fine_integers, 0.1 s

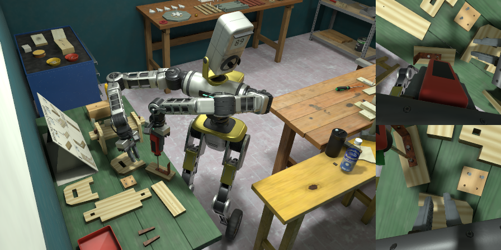R 397 -248 907, 3 31 -95, 100 -9 0, 20. L 358 -147 996, 8 -2 -100, -21 -98 0, 42. Base. Camera 1275 452 1988, -70 -34 -63, -45 90 1
39728,-24805,90728,-21445,-19661,-3411,1989,35782,-14688,99574,31133,-3324,1328,4186,0,0,0

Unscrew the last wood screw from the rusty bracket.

39810,-24843,90644,-21440,-19651,-3404,1989,35981,-14647,98875,31129,-3291,1288,3178,-10,0,1
